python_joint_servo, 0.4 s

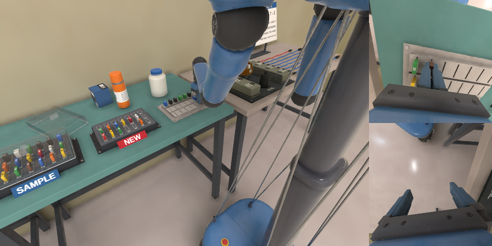R joints 69 3 110 0 -114 7, 211 -555 47, 0 0 -100, 97 24 0, 94. L joints -28 30 70 0 -100 29, 551 -40 38, 0 0 -100, -1 100 0, 8. Torso joints 830. Base. Camera -234 568 614, 68 -42 -60, -56 -82 -6
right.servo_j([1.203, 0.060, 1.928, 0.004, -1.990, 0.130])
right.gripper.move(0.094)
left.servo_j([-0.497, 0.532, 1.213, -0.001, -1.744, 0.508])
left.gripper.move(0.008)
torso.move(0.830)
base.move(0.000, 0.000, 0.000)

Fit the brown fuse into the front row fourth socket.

left.servo_j([-0.494, 0.541, 1.298, -0.001, -1.838, 0.505])
left.gripper.move(0.000)
